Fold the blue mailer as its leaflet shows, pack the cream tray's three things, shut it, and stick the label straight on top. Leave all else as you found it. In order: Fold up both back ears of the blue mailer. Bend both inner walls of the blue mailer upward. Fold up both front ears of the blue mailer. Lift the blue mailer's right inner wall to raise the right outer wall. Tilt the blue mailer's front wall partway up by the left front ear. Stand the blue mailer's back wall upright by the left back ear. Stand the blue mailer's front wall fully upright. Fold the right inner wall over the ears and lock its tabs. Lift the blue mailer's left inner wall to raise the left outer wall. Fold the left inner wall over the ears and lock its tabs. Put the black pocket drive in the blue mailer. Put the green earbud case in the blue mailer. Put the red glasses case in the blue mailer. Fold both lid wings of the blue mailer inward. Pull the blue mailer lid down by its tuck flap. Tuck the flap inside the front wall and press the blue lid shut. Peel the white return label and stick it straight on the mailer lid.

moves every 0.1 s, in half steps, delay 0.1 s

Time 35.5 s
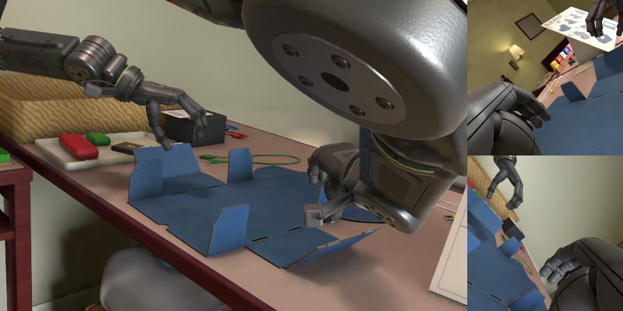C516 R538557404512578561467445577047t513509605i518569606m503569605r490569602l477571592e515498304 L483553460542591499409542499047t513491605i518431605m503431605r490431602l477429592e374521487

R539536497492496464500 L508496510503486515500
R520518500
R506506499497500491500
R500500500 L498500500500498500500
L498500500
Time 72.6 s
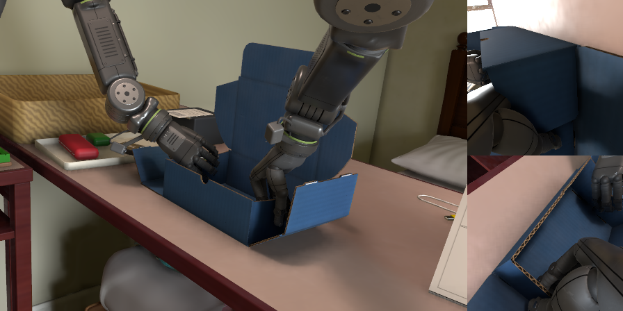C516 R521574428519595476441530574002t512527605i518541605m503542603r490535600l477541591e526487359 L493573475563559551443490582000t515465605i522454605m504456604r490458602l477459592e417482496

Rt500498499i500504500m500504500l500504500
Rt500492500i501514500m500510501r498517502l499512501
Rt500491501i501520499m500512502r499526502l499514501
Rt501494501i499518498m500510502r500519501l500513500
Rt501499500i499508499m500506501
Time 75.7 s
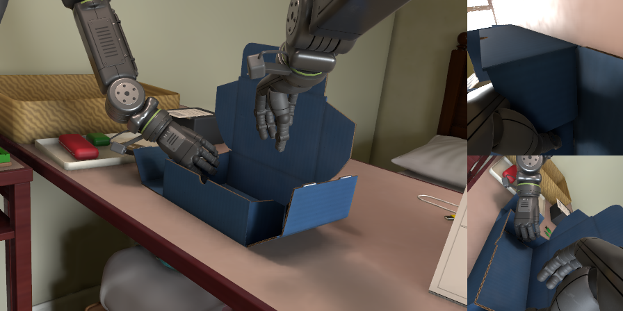C516 R518540419508598519466485593039t513514605i518566606m503566605r489566602l477568592e524476319 L493573475563559551444490582000t515465605i522454605m503456604r490458602l477459592e417482496

R597518416546506537500
R605538424550504536500
R605564450554500528500e472612489
R592584476553498522500e478628531
R554592506544494514500e482630556
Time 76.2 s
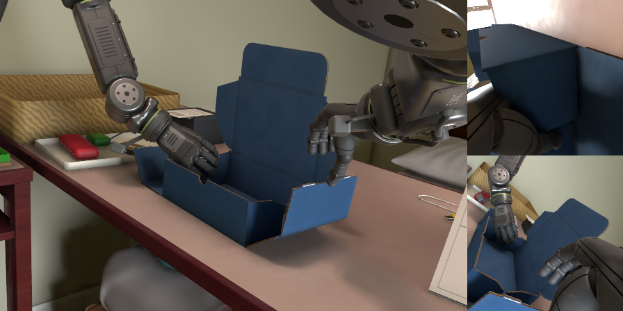C516 R535545407487589544474454585046t513510604i518569605m503569605r489569602l477571592e518491307 L493573475563559551444489582000t515465605i522454605m503456604r490458602l477459592e417482496

R511590528531492510500e480618565
R475570548517488505500e480598564
R453550559509484504500e481580560
R444528563508482501500e482566556
R442516565508480503500e481556558
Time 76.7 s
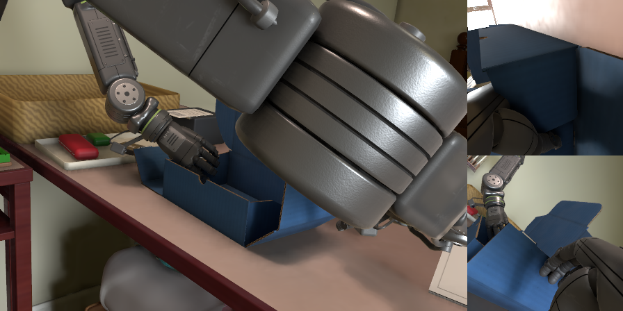C516 R539560412477576561473435571046t513510604i518569605m503569605r489569602l477571592e514513318 L493573475563559551444489582000t515465605i522454605m503456604r490458602l477459592e417482496

R447510566506476503500e486548569
R456508563504472503500e490540579
R465508559496472497500e498526579
R470506552486472489500
R472502544471476479500
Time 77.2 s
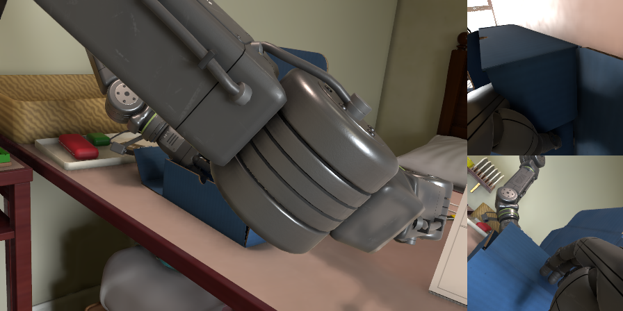C516 R529563425465573559463432563047t513510604i518570605m503569605r489569602l477571592e512522332 L493573475563559551444489582000t515465605i522454605m503456604r490458602l477459592e417482496

R471502537457478470500
R472502533448484462500
R472504532445488457500
R477508524443492453500m501499501
R483510517447496454500 Li494515493r501504498
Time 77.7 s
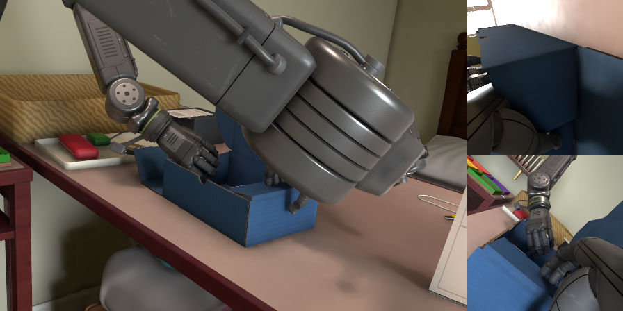C516 R523564432475592530442460571047t513510604i518569605m503569605r489569602l477571592e517516340 L493573475563559551444489582000t515465605i522454605m503456604r490458602l477459592e417482496

R490510512455498459500e523448541
R494508509465500469500
R497504506477500480500
hold
hold
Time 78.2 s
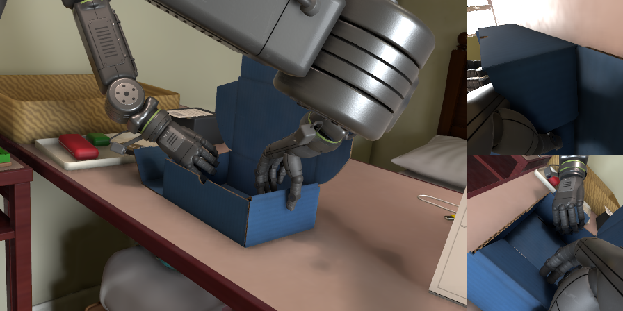C516 R522566433499600501435499576047t513509605i518569605m504569606r489569602l477571592e522506347 L493573475563559551444490582000t516465605i524455605m504457604r490459602l477459592e417482496

Rm499500500
hold
hold
R503506496502498502500t500506500i500494500m500499500r500494500l500494500
R506514491504498501500t500511500i500490500r500490500l500490500
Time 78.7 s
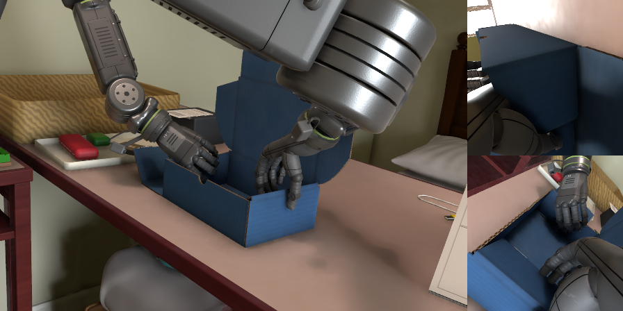C516 R522567433501600499435501576046t513510605i518568606m503569606r489568602l477570592e522506348 L493573475563559551444489582000t516465605i524455605m504457604r490459602l477459592e417482496

R506520489507496497500t500508499i500497499m500497499r500495500l500495500
R506524489510494490500
R505526493515494482500t500506499i500496499m500495499r500498500l500498500
R505526493521494475500t500504500i500494500
R503524494525494472500t500504500i500496500
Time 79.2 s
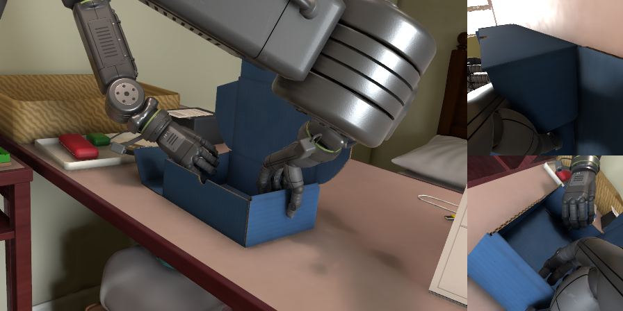C516 R524570432506600506433500574033t513518604i518564605m503565605r489561602l477563592e521508345 L493573475563559551444489582000t516465605i524455605m504457604r490459602l477459592e417482496

R503518494527494472500t500504499i499496500m500497500r500497500l500497500
R503512496520496479500t500504499m500497500r500497500
Rt500504499i500496500m500497500l500497500
Rt500504500i500494500m500498500r500498500
Rt500505499i500493499m500497500
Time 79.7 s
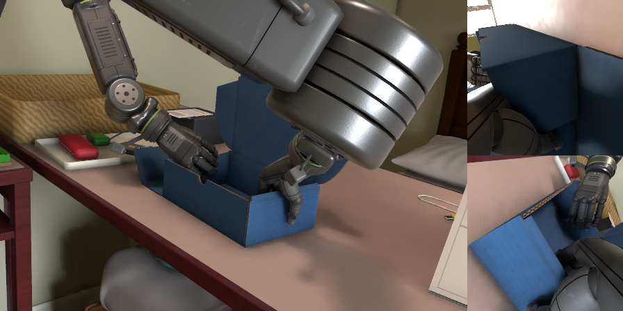C516 R525573432520596520431500572026t513523603i518562605m503561605r489557602l477559592e520510338 L493573475563559551444489582000t516465605i524455605m504457604r490459602l477459592e417482496

R500502500500500498500t500506499i500492499m500497500r500498500l500498500
Rt500508498i500492498m500496499
Rt500509498i500491498
Rt501511497i500491498r500499500l500499500
Rt501512497i499491498
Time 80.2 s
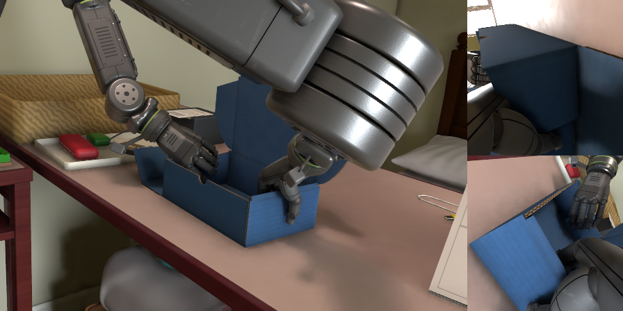C516 R525573432521596521431500572023t513523603i518560605m503558604r489555602l477557592e520510338 L493573475563559551444489582000t516465605i524455605m504457604r490459602l477459592e417482496

Rm500497499
Rt500510498m500497500r500499500
R502502500505498495500t501515496i500488498m500496500
R502504498513496486500t501516495m500495499
R505504497522496478500t502518494i500486497m500494498r500498500l500498500
R507504497525498474500t501519493i499485496m500494498r500498500
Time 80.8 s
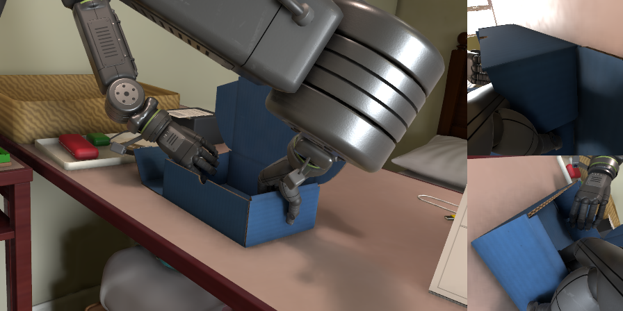C516 R525573431524594523430500571020t513525603i518559605m503557605r489554602l477556592e520510337 L493573475563559551444489582000t516465605i524455605m504457604r490459602l477459592e417482496

R507504497527500474500i499484496m500493498r500498500l500498500
R507502497525500476500t501519493i499483495r500498500e495502471
R504500499520500481500t502518493i499482494m501492497r501495499l500499500
R504496499512500488500t503519493i499481494m501491497r501495498l500499500
R504494501t503520492i499481494r501495498l500499500
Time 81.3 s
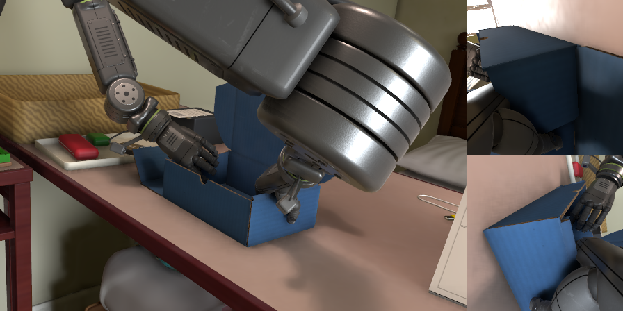C516 R526574431538584539429500570015t513529602i518558605m503556605r489553602l477554592e519511330 L493573475563559551443489582000t516466605i524455605m504457604r490459602l477459592e417482496

R504492501
Rt502522490i499480493m500491496l500498500
hold
hold
hold
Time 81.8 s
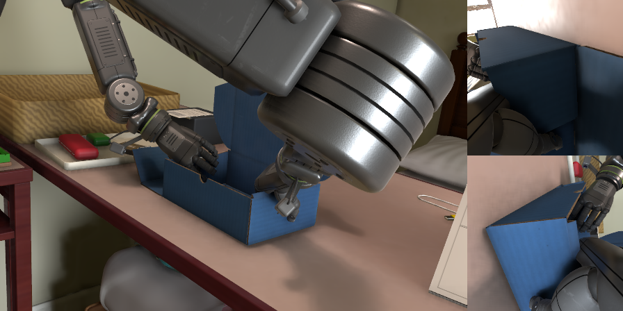C516 R526573431540582541429500570013t513530602i519557605m504555605r490552602l477551592e519511329 L493573475563559551443489582000t516466605i524455605m504457604r490459602l477459592e417482496

hold
R502508500t502519492i498481494m500491497
R502516502t502517493i498482494m500492497
R500524502t502516494i498483495
R500526502i499484495r500497499
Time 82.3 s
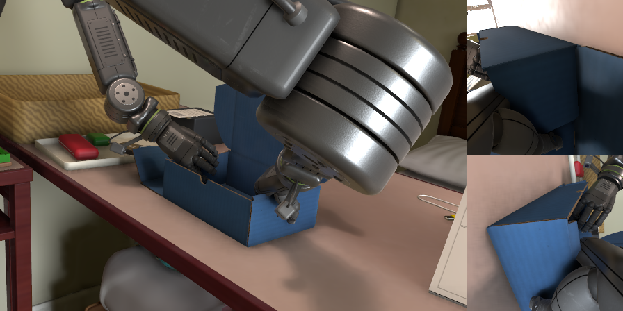C516 R526574431540582541429500570012t512530602i518555605m504554604r490551602l477551592e518512330 L493573475563559551443489582000t516466605i524455605m504457604r490459602l477459592e417482496

R502528502t503515495i499486495m500494498
R502528502i499488496m500496499
Rt503517493i499491497
hold
Rt504517494i500494498m500499500
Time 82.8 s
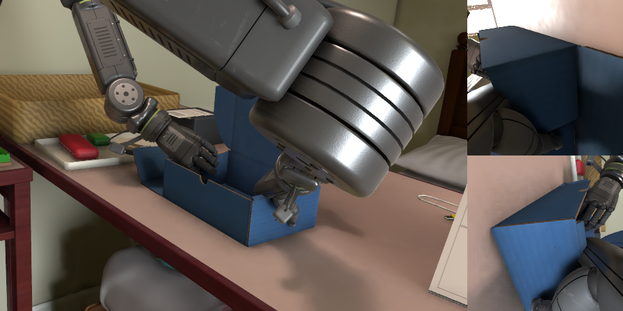C516 R526575431540582540430500571008t511530603i517550604m503550603r490549601l477551592e518512330 L492573475563559551443489582000t516466605i524455605m504457604r490459602l477459592e417482496

R502524502
Rt504516494
hold
R502518502t505522491i500491497m500497499
R502510502t505523489i500490496r500499500
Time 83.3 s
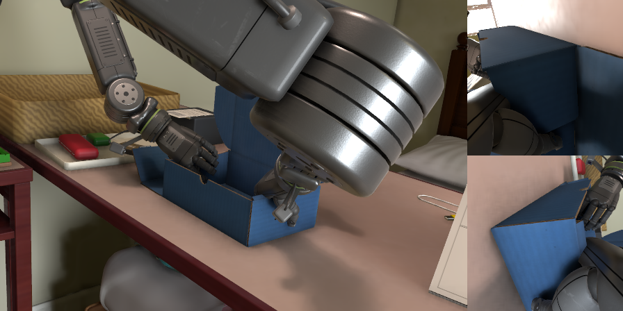C516 R526575431540583539430500571007t510530603i517550603m503550604r490549601l477551592e518512331 L492573475562559551443489582000t516466605i524455605m504457604r490459602l477459592e417482496

R502502502t505525488i499488496m500495498l500498500
R502494502
R499490504t505524489r500499500
R499488504r500498500
hold
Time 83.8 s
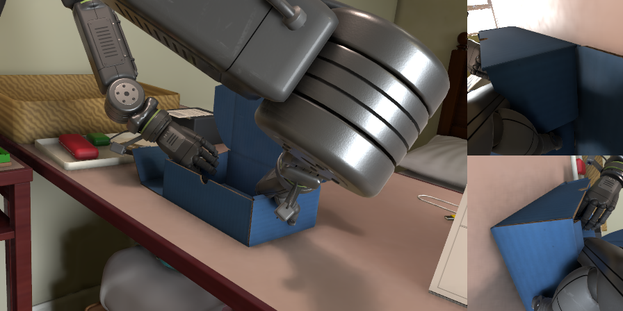C516 R527575431540583539430501571005t511531602i516549604m503549604r490549602l477549592e518512330 L493573475562559551443489582000t516466605i524455605m504457604r490460601l477459592e417482496

Rr500497499
hold
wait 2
R498504500t503523489
R498510500
R498516500t503522490
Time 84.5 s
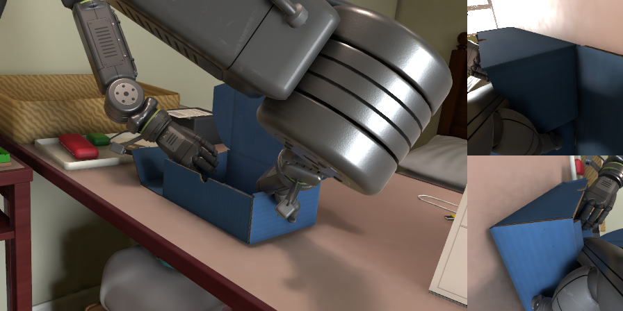C516 R527574432541582540430501571005t512531603i516549604m503549604r490549602l477549592e518512330 L493573475563559551443489582000t516466605i524455605m504457604r490460601l477459592e417482496

R498520500
R498522500
R498524500i501489496m501497499
R498524500
Rt505522490i500491496
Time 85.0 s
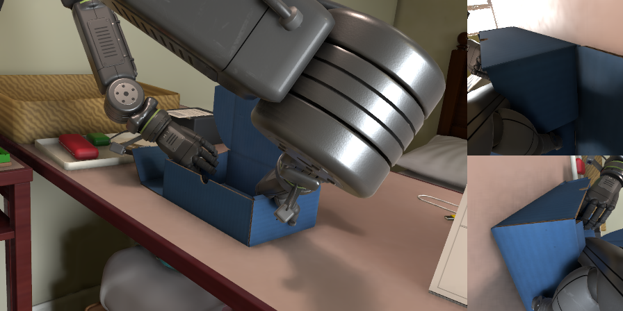C516 R526575431540583539430500571004t510531603i517548604m504548603r490548601l477549592e518513331 L492573475563559551443489582000t516466605i524455605m504457604r490460602l477459592e417482496

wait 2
R498524500t503511496i500496498m500499499r500499500
Rt501500500i501500500m499500500r500499500
Rt500499500i501501500m500501500r500501500l500501500
R500524498t500499500i501502501m500502501r500502500l500502500
Rt500500499i500503500m501503500r500504500l500503500
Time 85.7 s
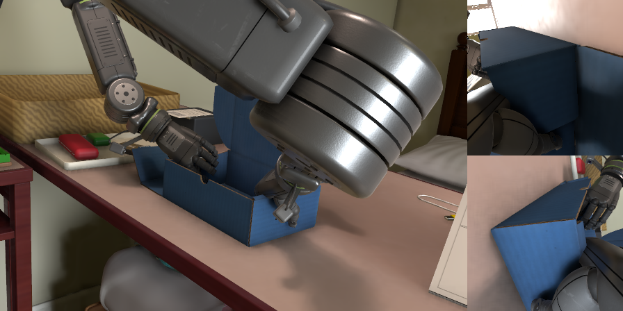C516 R526576432540583539430500571008t510528603i517548604m504548603r490547601l477549592e518513331 L492573475562559551443489581000t516466605i524455605m504457604r490460602l477459592e417482496

Rt501500499m500503500l500503500
R501522496i500501500
R501524496
R501526496
R503528496
Rt501502500
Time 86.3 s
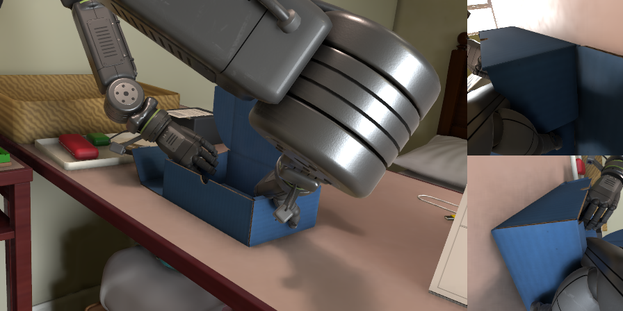C516 R526576432539583539430500571013t510526603i518551604m504552603r490551601l478553592e518513332 L492573475562559551443489581000t516466605i524455605m504457604r490459602l477459592e417482496

R503528496
R503522496
R501514496505498495500
R500508498
hold
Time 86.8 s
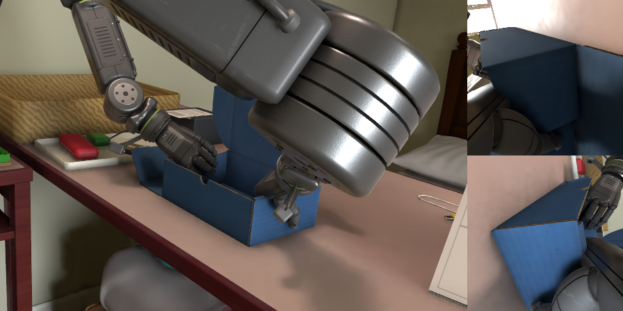C516 R526576432539584538430500571012t510526603i518551604m504552603r490551601l478553592e518513332 L492573475562559551443489581000t516466605i524455605m504457604r490459602l477459592e418482495

R500512498t501502499
R500522498t501503499
R500528498t500503499
R500530498t500504499
R500530498
